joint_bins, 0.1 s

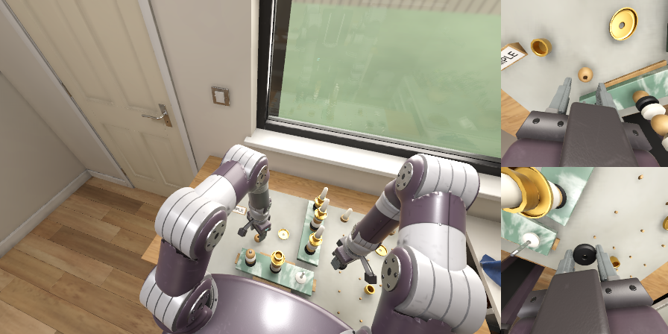R joints 3 43 14 124 10 -1 -53, 353 -205 127, 0 0 -100, 65 -76 1, 42. L joints -13 32 53 84 0 12 -24, 385 116 82, -1 0 -100, -60 -80 1, 49. Torso joints 806. Base. Camera 18 25 901, 64 22 -74, 32 -95 0

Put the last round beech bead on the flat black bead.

113 96 175 107 133 133 146 88 128 128 128 128 128 128 128 132 128 128 128 128
